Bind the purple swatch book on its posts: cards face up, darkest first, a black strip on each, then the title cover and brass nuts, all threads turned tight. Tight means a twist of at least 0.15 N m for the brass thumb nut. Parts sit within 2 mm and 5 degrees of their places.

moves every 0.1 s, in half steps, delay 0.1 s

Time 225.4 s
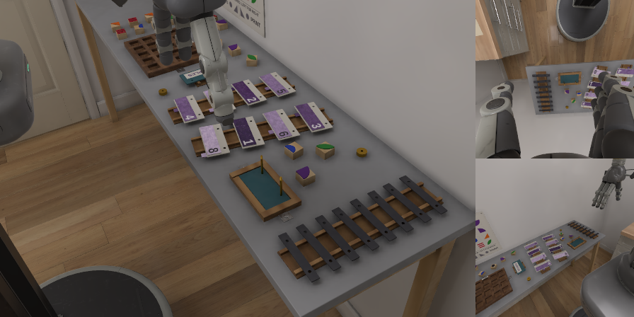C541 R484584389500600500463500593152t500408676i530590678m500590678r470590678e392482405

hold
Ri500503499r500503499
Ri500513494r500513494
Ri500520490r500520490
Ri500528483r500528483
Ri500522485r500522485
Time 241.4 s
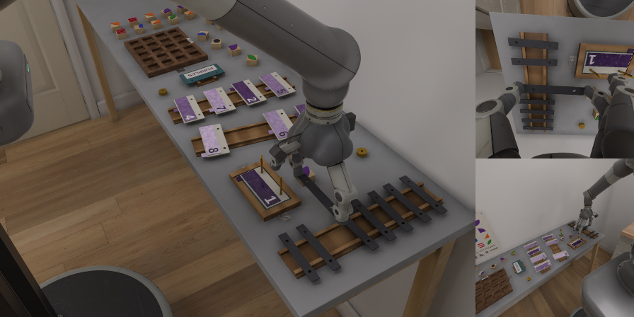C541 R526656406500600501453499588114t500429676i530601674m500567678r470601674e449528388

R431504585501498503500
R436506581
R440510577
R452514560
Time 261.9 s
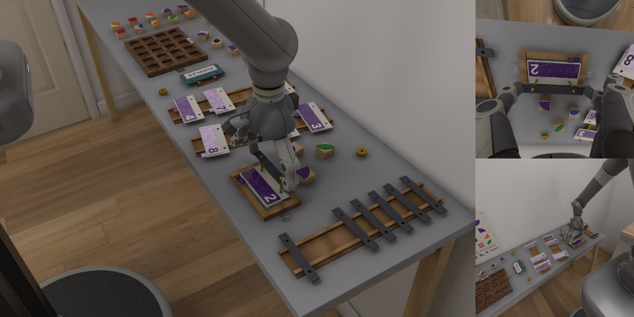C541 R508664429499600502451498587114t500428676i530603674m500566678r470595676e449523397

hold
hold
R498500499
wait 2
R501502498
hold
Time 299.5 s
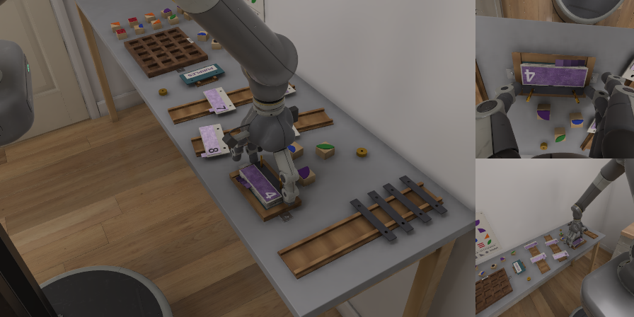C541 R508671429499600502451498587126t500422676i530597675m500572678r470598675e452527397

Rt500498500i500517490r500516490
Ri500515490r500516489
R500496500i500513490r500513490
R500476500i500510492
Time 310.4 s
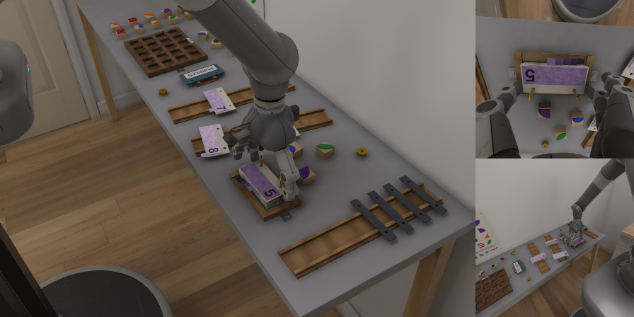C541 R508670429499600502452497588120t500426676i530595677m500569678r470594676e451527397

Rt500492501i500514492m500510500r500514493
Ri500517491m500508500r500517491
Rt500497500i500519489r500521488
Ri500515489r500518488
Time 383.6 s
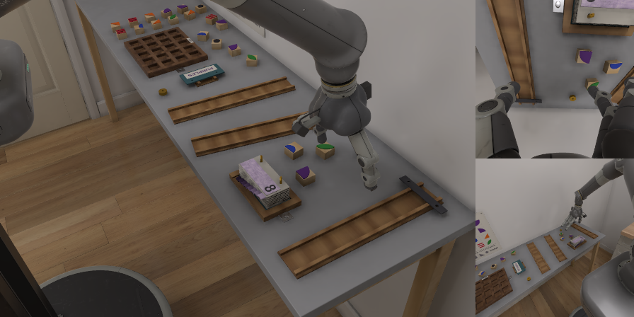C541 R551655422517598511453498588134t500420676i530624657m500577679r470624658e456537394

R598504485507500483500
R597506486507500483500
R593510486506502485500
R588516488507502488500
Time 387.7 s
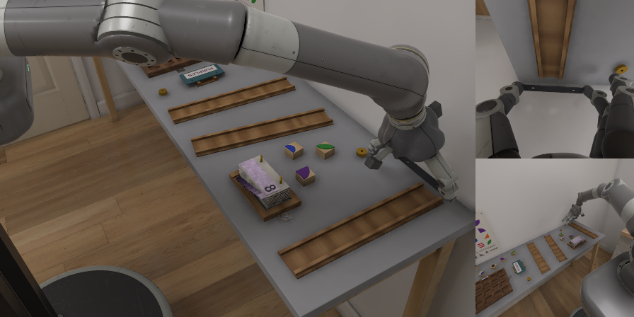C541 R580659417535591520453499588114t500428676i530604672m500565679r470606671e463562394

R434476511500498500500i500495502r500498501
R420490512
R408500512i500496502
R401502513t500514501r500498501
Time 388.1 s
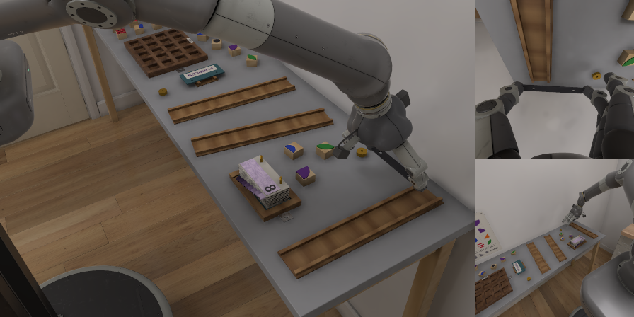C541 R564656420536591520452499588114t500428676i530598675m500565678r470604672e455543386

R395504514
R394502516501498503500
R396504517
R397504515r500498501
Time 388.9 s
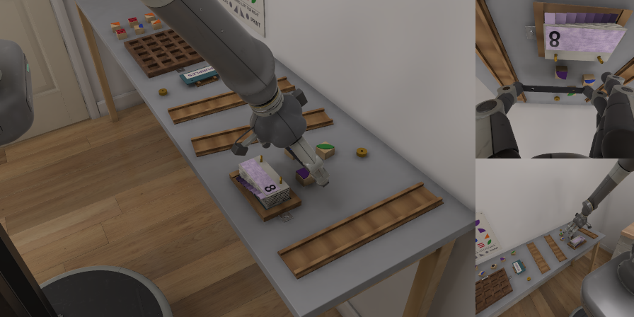C541 R518657427535591521451499587114t500428676i530595677m500565679r470601674e439515389

R430514511
R457520508
R480518503
R493510501
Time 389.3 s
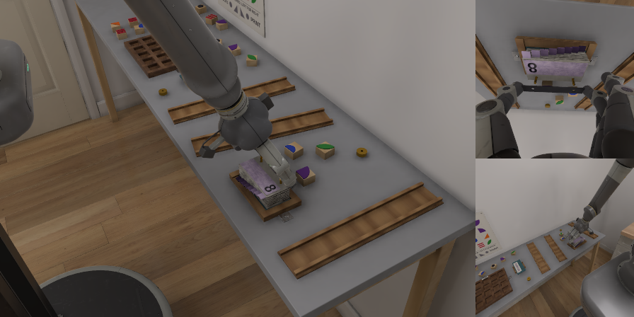C541 R508661428535591521451499587114t500428676i530595677m500565679r470600675e439511395

hold
hold
hold
R502502501
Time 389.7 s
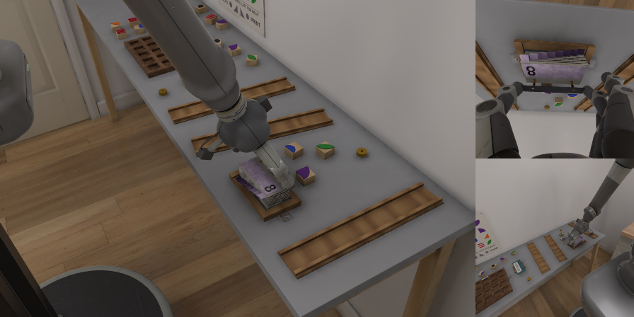C541 R507661429535591521451499587114t500428676i530595677m500565679r470599675e439511395

R502504501
R500508500502500501500
R500514500
R500516500
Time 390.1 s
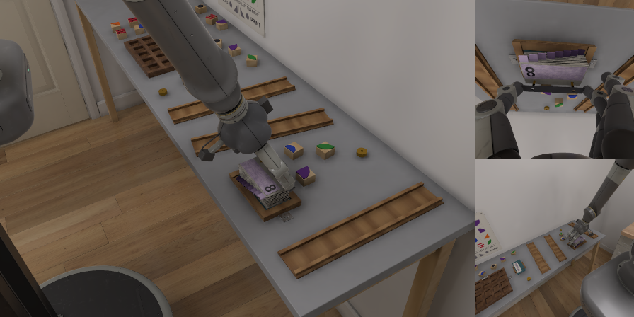C541 R507663429534591522451498587114t500428676i530595677m500565679r470599675e440513394

R499512502
R500506500
hold
hold
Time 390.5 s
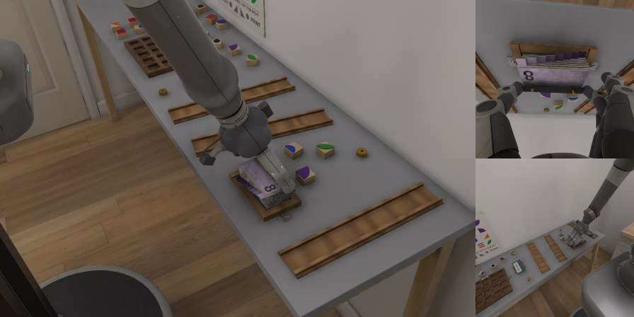C541 R507664429534591522451498587114t500428676i530595677m500565679r470599675e441514394

hold
hold
R498504499t500511501m500483500r500499500
R500510500t500504501m500494501
Rt500499500m500501500r500501500
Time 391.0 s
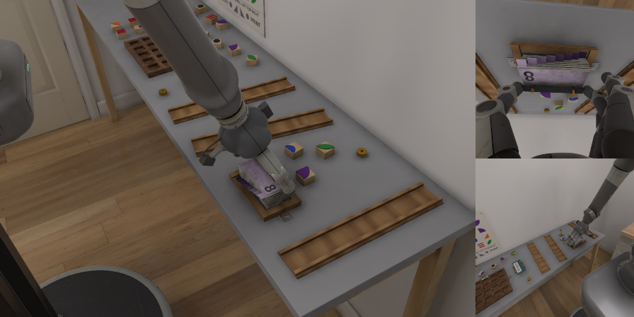C541 R507665429534591522451498587114t500428676i530595677m500565678r470599675e442515395

Rt500498500m500502500r500501500
Rt500497500m500503500
Rt500496501m500504500
Rt500491501i500515492m500512500r500512493
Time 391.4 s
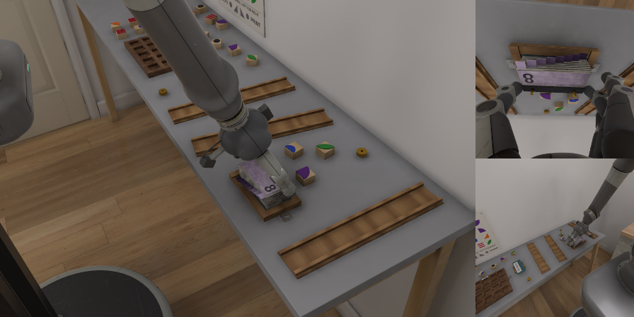C541 R507666429534591522451498587120t500425676i530595677m500568679r470600675e442515395

R500496500i500520488r500514491
R500476500t500496500i500521487r500513492
R497454505t500500499i500516489r500513490
R487446527499508502500i500511491r500514489
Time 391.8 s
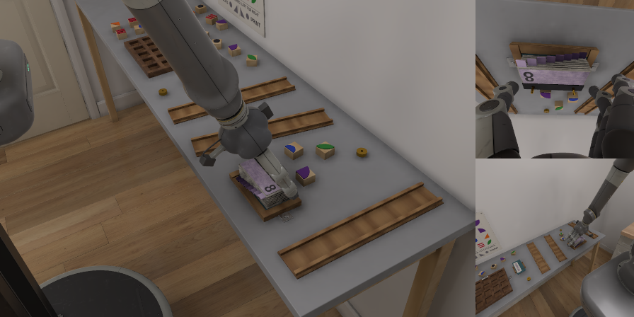C541 R508662429534591522451498587139t500417676i530615665m500579679r470611668e439512394

R477452556497518505500i500507494r500510491
R476472567497522505500r500505495
R478490563497522505500r500504496
R480500555497522505500i500501499r500505496
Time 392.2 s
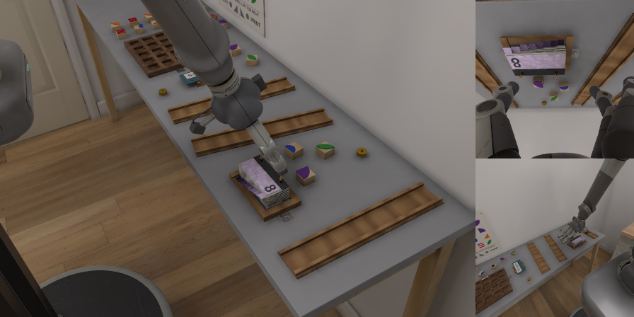C541 R502654442534593515464497593138t500418676i530624657m500580679r470619662e435503414

R479500557497522505500
R477500561497522505500r500505496
R477500561497522505500r500502498
R474500566499524506500e478498584
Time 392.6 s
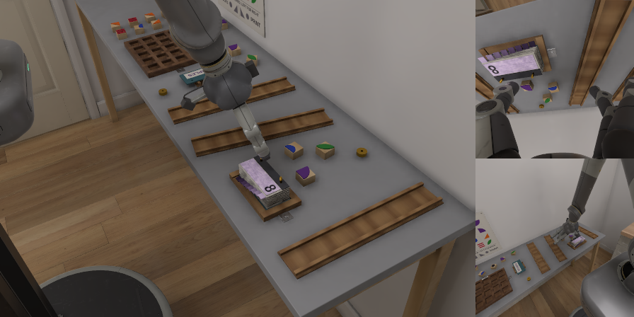C541 R498654454532594508481498598138t500418676i530624657m500580679r470624657e432501436

R470500577499528506500e474502582
R468500585498532508500r500502498e469506586
R467502591498534508500e469510583
R466502593500534509500r500503497e471512575
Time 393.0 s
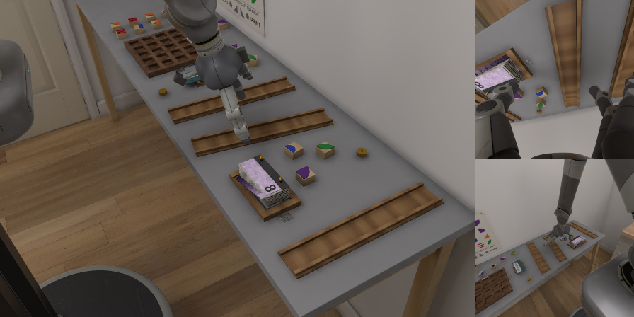C541 R492654470528596502502498600138t500418675i530624657m500580679r470623659e426502454

R466502593500534509500e472514569
R466502593501534507500
R464502592502534508500
R464500592502534508500
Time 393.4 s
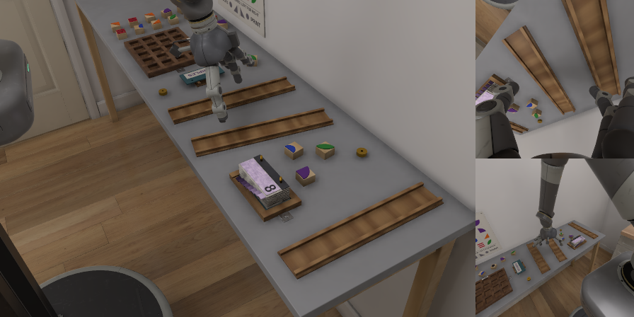C541 R484655491522597495528498596138t500418675i530624657m500580679r470622659e421506468

R467500591505534507500
R466502593505534507500
R465502590505534507500
R465502590505534507500
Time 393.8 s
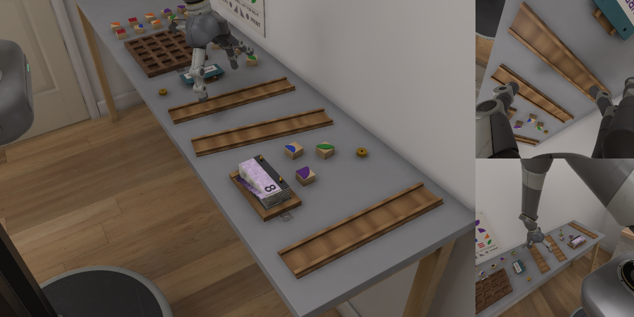C541 R476655514514599493556498583138t500418675i530624657m500580679r470622659e417511478

R465502590505534507500
R467504591506534506500
R467508591508534507500
R469520583508534507500
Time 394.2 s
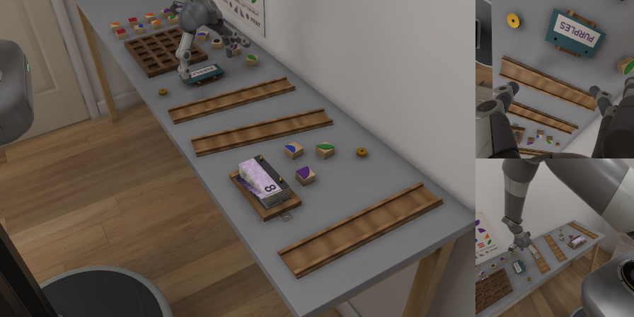C541 R469656532508599494574499567138t500418675i530624657m500580679r470622659e414518488

R473540568507532504500
R482552547507526504500
R492548523506516501500
R501534503
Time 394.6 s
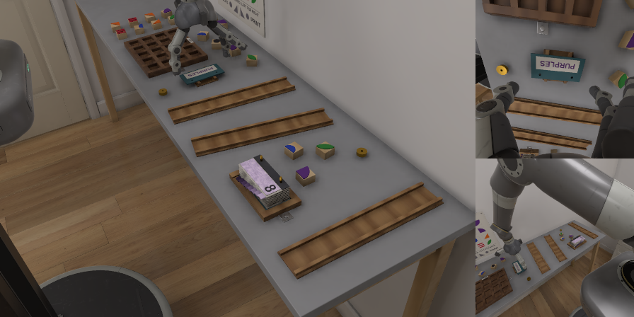C541 R464665545503600496587499549138t500418675i530624657m500580679r470622659e414528495

R502514497
R501502498502500501500
hold
hold
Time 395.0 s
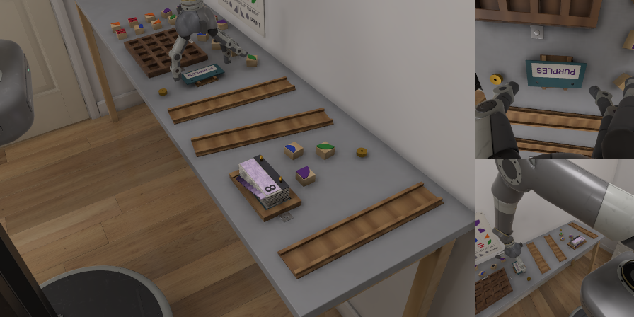C541 R464668545503600498588499548138t500418675i530624657m500580679r470622659e415529495

hold
hold
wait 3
R503516502t500501501r500502498
R505532503t500505501i500498502m500494501r500501499
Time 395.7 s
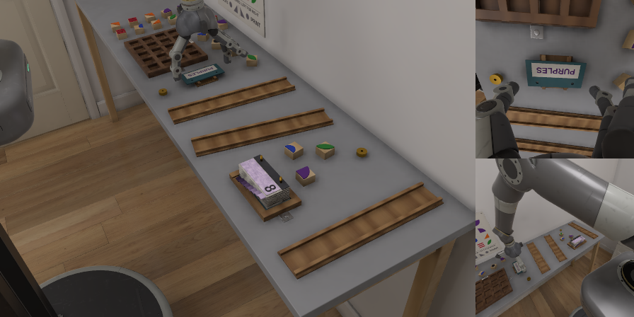C541 R465669545503600498588498548138t500418676i530624657m500580679r470622659e416530495

R503534502t500501500i500501500m500498499r500503497
R500526500500498500500t500503501i500499501m500496501r500503498
R500512500t500498500i500501499m500502499r500504497
Rt500499500
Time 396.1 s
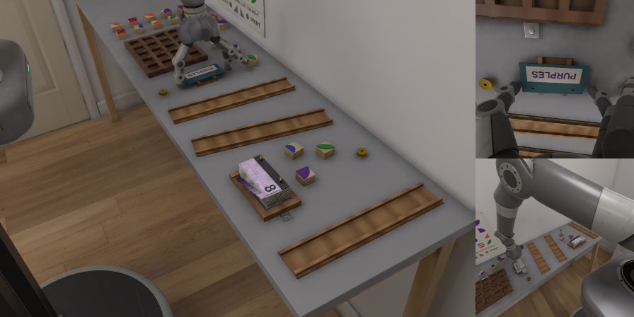C541 R465675546503600498587499549132t500421676i530623658m500576679r470622659e417534497

Ri500503497
hold
Rt500504500i500502498m500496500
Rt500511500m500489500
Rt500505501i500502498m500493502r500500499
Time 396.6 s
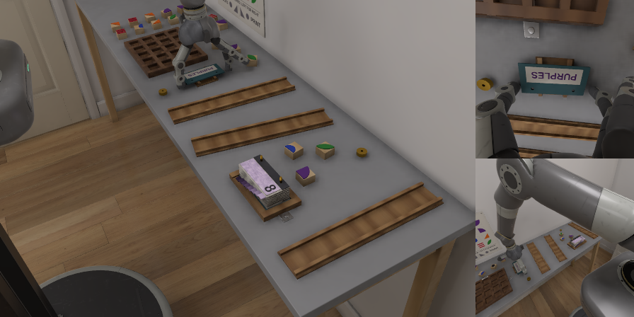C541 R465675546503600498587499549131t500422676i530622659m500576678r470624658e417534497

Rt500500499i500503497m500498500r500501499
Rt500499500i500503497m500494500
Rt500507502i500500499m500482501r500500499
Rt500516502i500496503m500472500r500496503
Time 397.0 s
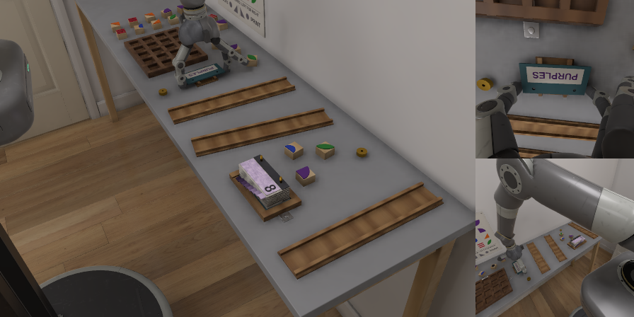C541 R465675546503600498587499549121t500424676i530621660m500569678r470622660e417534497

Rt500519502i500493505m500472500r500492506
R500498500t500522501i500494504m500471499r500493505
R500484500i500497502m500470499r500496503
R501466498i500499500r500499500
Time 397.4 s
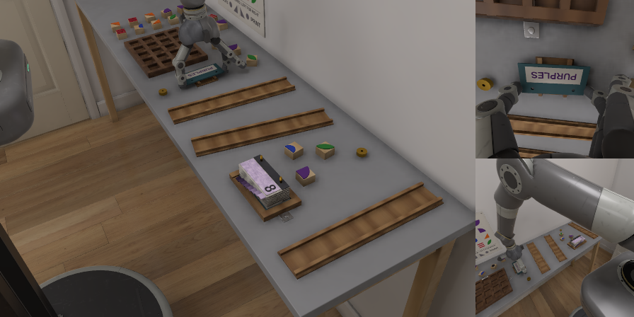C541 R465674546503600498587499549118t500426677i530608670m500567678r470608670e417533496

R501442494500490500500t500519501m500471499r500501499
R504424484500480500500t500518502m500473500
R517428459500472500500t500516502i500504497m500475500r500503498
R528446431499468502500m500476500
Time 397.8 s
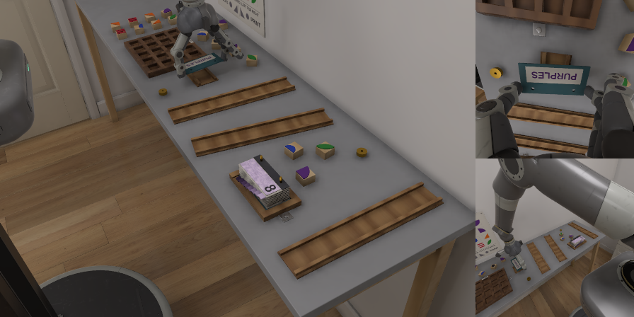C541 R466661543504600499582498558118t500426676i530603673m500567678r470604673e416522489

R533472413499466502500t500515501m500477500
R536490408499464502500t500519502m500473500
R535500405499464502500t500520502m500470499
R538502404499466502500
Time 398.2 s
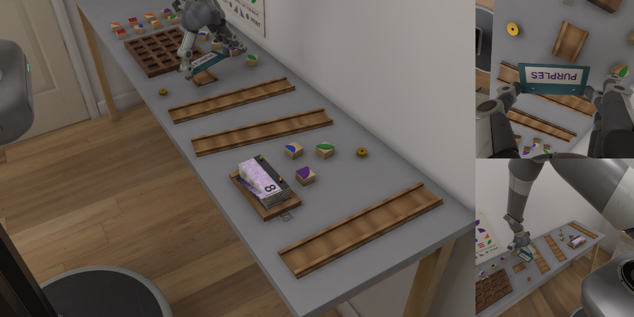C541 R473655524503600499563498577118t500426676i530602674m500567678r470605672e423514476

R538500404501466503500
R538500404501466503500t500521502
R538500404500468500500
R535502405500468500500
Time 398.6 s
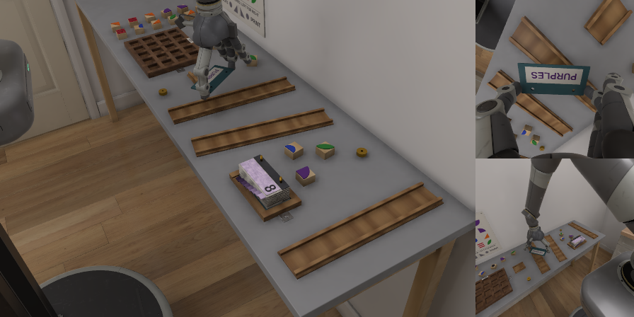C541 R481656503502600501541498591118t500426676i530602674m500567678r470605672e431510462

R534502407499466502500
R537500406499466502500
R538502404499466502500
R538502404500466500500
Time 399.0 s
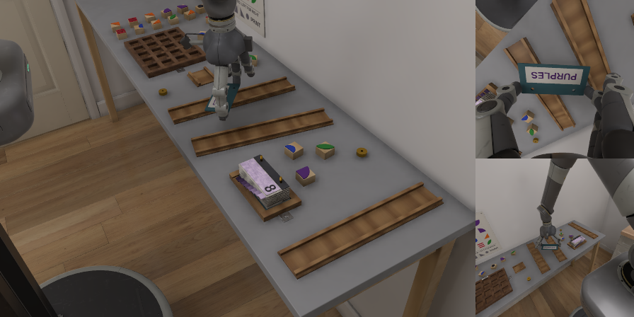C541 R489656482501600501515499599118t500426676i530602674m500567678r470605672e437509447

R535502405500466500500
R535500405499464502500
R535500405499466502500
R537500406500466500500
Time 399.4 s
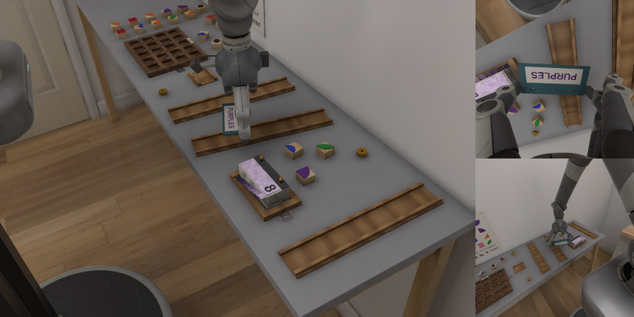C541 R497656458500600501485499599118t500426676i530602674m500567678r470605672e442509431

R537500406500466500500
R537502406499466502500
R536506412499468502500
R533510422500470500500
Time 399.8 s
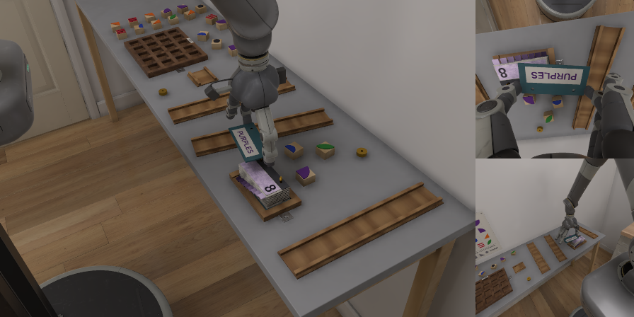C541 R504657440499600501462498593118t500426676i530602674m500567678r470605672e445513417

R521516443500482500500
R512520467498492499500
R506514490
hold
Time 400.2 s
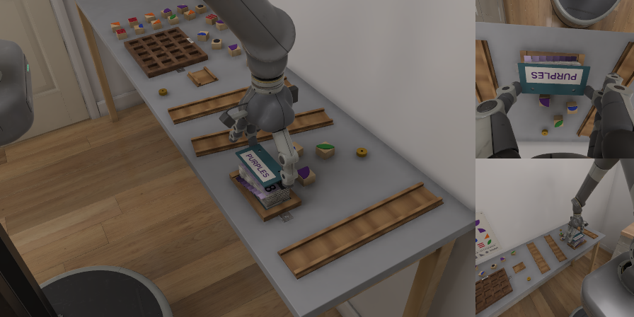C541 R508660429499600501451499587118t500426676i530602674m500567678r470605672e447516411

hold
hold
R500502500
R502504501503502499500
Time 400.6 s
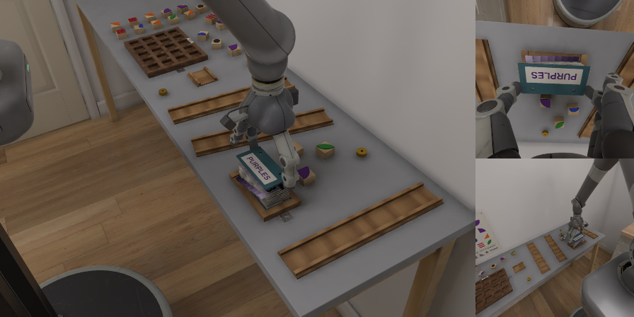C541 R508660429499600501451499587118t500426676i530602674m500567678r470605672e447516412

R500508500e503504502
R501512498
R500514500
R499514502
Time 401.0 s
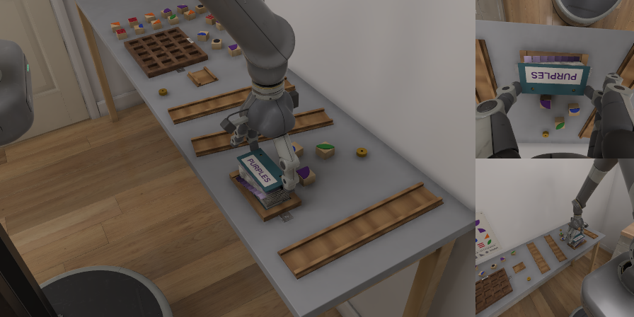C541 R509663429500600502452498588118t500426676i530602674m500567678r470605672e448517412

hold
hold
hold
R500502500t500510502i500503498m500485501r500502499
